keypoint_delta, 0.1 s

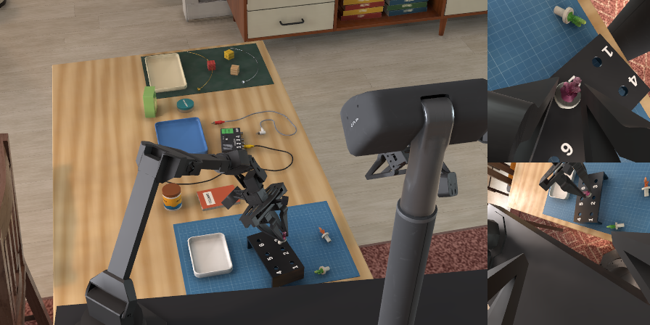R 269 979 1166, -68 72 12, 60 46 65, 66. L 72 1230 1246, 44 85 -28, -53 0 -85, 19. Camera 2050, -1 63 78, 100 1 0

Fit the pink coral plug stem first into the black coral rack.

R500500500 L501503501506499508495499492
